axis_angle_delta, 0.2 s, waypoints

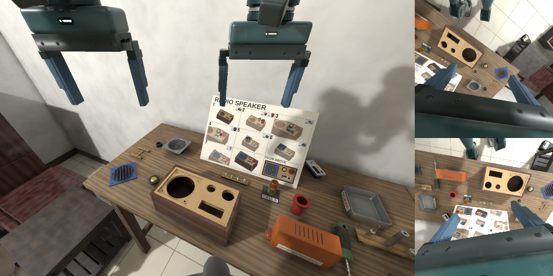R 411 -73 1213, 0 0 -100, 0 100 0, 110. L 374 187 1228, 0 0 -100, 0 100 0, 110. Base. Head 3 36. Camera 118 4 1333, 81 4 -59, 5 -100 0

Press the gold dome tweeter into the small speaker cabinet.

right position: -0.2 0.0 0.1; rotation: 0.00 -1.00 0.06 0.1
left position: -0.2 0.0 0.1; rotation: 0.03 -0.99 -0.10 0.1
base: 3.2 -0.3 0.3
